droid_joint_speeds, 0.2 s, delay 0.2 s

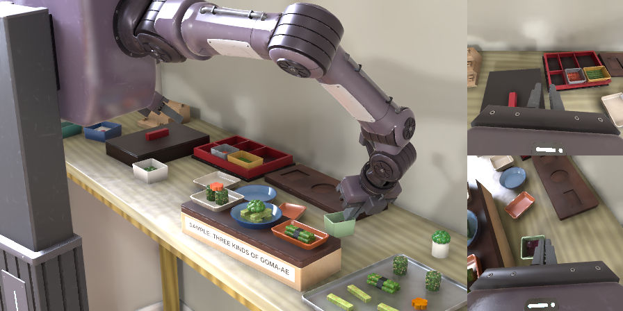R joints 45 98 -85 98 -31 35 -144, 350 -430 68, 25 56 -79, 88 -48 -6, 2. L joints 81 74 -122 127 -1 -35 -95, 476 194 118, 70 -25 -66, -34 -94 0, 17. Torso joints 822. Base. Camera -832 -1171 733, 70 62 -36, 66 -75 -3

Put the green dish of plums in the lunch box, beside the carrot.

[0.11, -0.19, 0.29, 0.40, -0.25, -0.35, 0.29, 1.00, 0.00, 0.00, 0.00, 0.00, 0.00, 0.00, 0.00, 0.85, 0.000, 0.000, 0.000, 0.00]
